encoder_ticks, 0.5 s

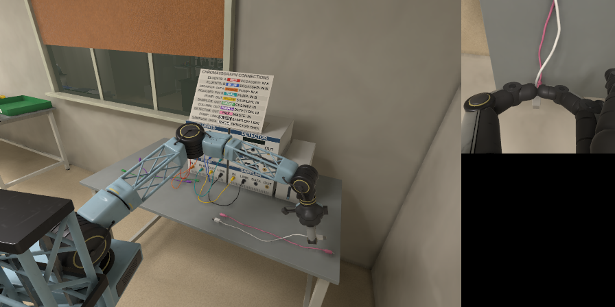R joints 21 71 -82 91 79 66 -104, 378 -740 80, 3 -30 -95, 99 -12 7, 0, tips 0 -14 158, 30 111 167, 0 8 161, -30 112 167. Torso joints 395. Base. Camera -340 -492 774, 88 13 -45, 16 -99 4
2289,2854,1115,3087,2949,2802,862,0,0,-14,158,30,111,167,0,8,161,-30,112,167,395,0,0,2048

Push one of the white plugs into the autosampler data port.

2181,2758,1123,3147,2909,2845,492,0,0,-10,157,30,115,165,0,2,157,-30,115,165,395,0,0,2048
